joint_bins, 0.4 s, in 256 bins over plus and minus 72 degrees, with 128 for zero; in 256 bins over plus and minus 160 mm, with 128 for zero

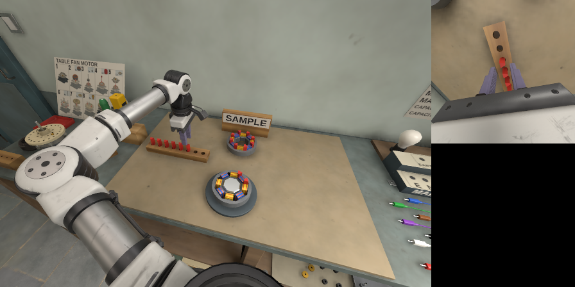R joints -74 99 85 92 81 94 73, 723 255 106, 1 0 -100, -100 2 -1, 30. Torso joints 605. Base. Head 14 43. Camera 251 20 552, 71 18 -68, 24 -97 0

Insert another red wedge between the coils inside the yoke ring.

128 128 129 128 129 127 128 69 128 128 128 128 128 128
